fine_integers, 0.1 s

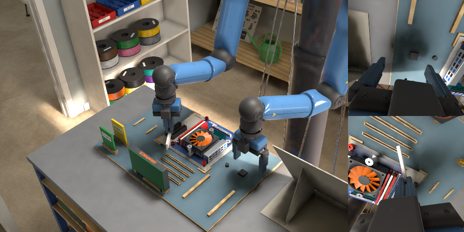R 502 -204 111, 1 0 -100, 62 -79 1, 5. L 429 100 83, 0 0 -100, 0 -100 0, 94. Base. Camera 1231 686 1088, -51 -59 -63, -71 70 -9
50156,-20368,11082,29667,10245,128,544,42850,10037,8273,-31416,4,37,9400,0,0,0

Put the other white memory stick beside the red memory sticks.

45614,-20245,11950,30915,5478,606,44,42834,10055,8281,-31428,1,49,9400,15,7,1
